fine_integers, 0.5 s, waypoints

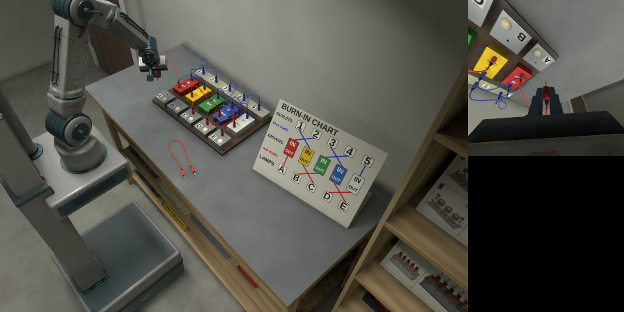R 508 171 175, 27 37 -89, -80 59 0, 11. Base. Camera -138 -1042 1164, 44 49 -75, 74 -67 -1
50812,17064,17489,-12166,24122,2995,1087,0,0,0

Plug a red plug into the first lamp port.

53526,15902,11214,-12664,20870,4973,0,-4,-3,-3
